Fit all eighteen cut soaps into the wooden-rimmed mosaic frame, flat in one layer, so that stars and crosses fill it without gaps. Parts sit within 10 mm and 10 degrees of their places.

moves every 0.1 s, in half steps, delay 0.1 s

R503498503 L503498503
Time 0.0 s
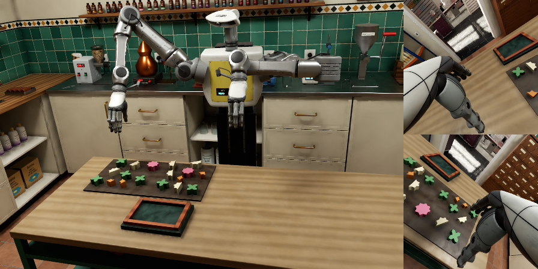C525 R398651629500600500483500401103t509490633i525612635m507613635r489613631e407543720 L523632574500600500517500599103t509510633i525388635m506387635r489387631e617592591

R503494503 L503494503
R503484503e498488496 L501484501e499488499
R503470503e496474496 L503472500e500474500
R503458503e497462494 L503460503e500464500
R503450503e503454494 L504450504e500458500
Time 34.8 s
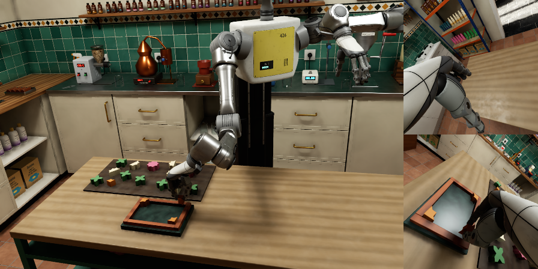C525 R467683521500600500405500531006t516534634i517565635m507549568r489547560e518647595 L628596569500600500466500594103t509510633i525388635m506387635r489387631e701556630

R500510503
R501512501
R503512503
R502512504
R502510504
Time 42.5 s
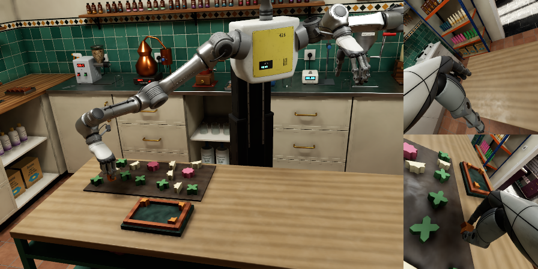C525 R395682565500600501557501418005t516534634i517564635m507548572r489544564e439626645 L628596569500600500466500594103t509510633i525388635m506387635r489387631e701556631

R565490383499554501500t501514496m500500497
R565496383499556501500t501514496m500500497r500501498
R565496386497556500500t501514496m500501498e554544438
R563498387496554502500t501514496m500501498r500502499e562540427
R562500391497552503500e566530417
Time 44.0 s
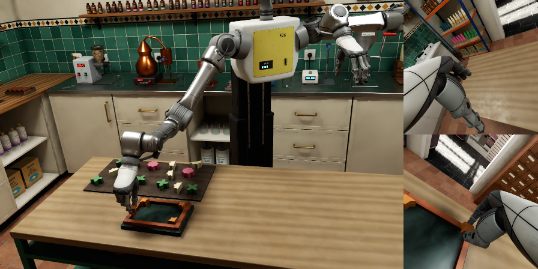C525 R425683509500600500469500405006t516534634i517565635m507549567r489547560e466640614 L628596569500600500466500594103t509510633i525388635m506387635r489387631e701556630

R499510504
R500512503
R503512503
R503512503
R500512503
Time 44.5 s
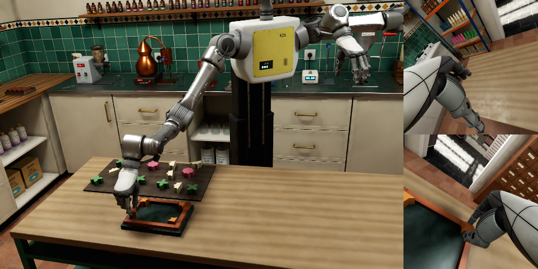C525 R425687509501600500468500405006t516534634i517565635m507549567r489547560e467641614 L628596569500600500466500594103t509510633i525388635m506387635r489387631e701556630

R499508501
R499508501
R499506501
R500502500
R501498501
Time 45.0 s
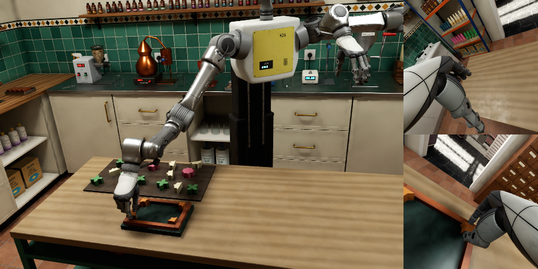C525 R424690509501600500468500405006t516534634i517564635m507549567r489547560e468641613 L628596569500600500466500594103t509510633i525388635m506387635r489387631e701556630

hold
hold
R500498503500502500500t501507498i501494498
Rt500501500i500501500
Rt500499500
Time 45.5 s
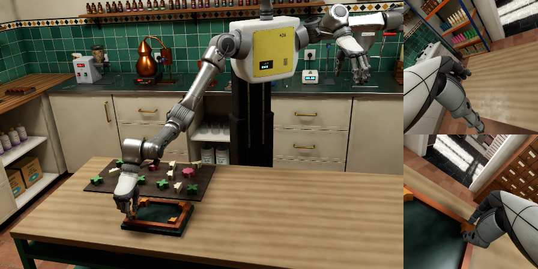C525 R424690509501600500467500406007t516533634i517565635m507549567r489547560e468641613 L628596569500600500466500594103t509510633i525388635m506387635r489387631e701556630

hold
Rt500499500i500501500
R503498503500498500500i500502500
Rt499496499i499506500
R501494501i499507500
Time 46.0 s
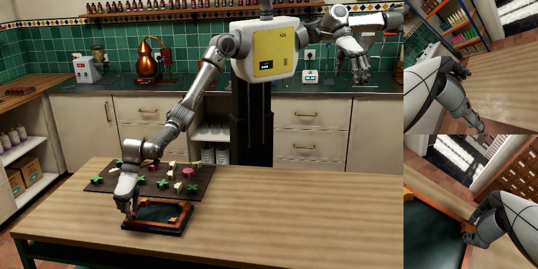C525 R424690509501600500468500405010t515531634i517566635m507549567r489547560e468641613 L628596569500600500466500594103t509510633i525388635m506387635r489387631e701556630

R502480504500502500500
R505466510500504500500t500500501m500499503r500499502
R513466533500514500500m500498507r500499505
R522472564500528500500t500501501i500500501m500498508r500499506
R532478589500540500500m500499507r500499506
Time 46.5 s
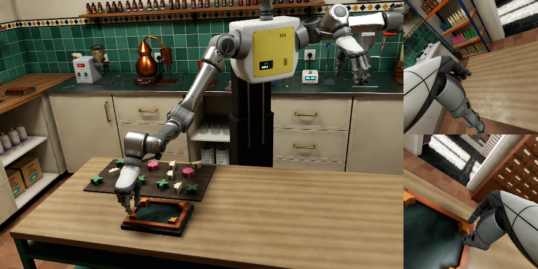C525 R427684516501600499457500410014t515529634i516573635m507546573r489546565e468646620 L628596569500600500466500594103t509510633i525388635m506387635r489387631e701556630

R540486607501548501500m500500505r500499505
R541494614503552500500t500499500m500501504r500498504
R541498614503552500500m500500502r500499503
R540500613503552500500m500501502r500499502
R540500613503552500500
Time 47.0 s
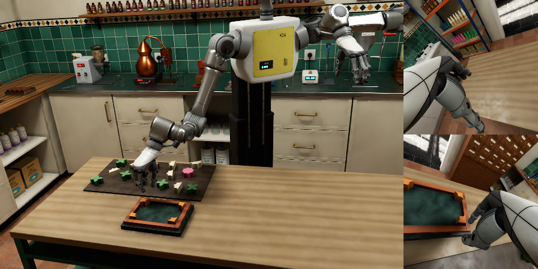C525 R438682546500600498420499440015t515528635i516573636m507547579r489544571e484662640 L628596569500600500466500594103t509510633i525388635m506387635r489387631e701556630

R541500614504552498500
R541502614504552498500
R540506610503550500500
R538510603503546500500
R532516586504538498500
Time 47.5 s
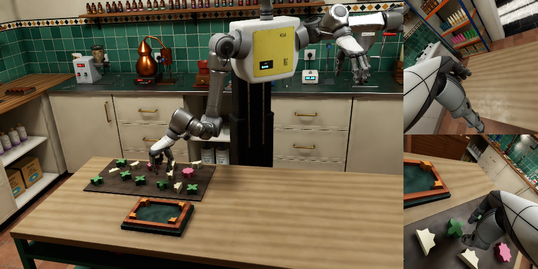C525 R448683576500600498402500482016t515528635i516573636m507547580r489543571e504670654 L628596569500600500466500594103t509510633i525388635m506387635r489387631e701556630

R525518567504530498500
R517518546503522500500
R510516528503514500500
R503510514
hold
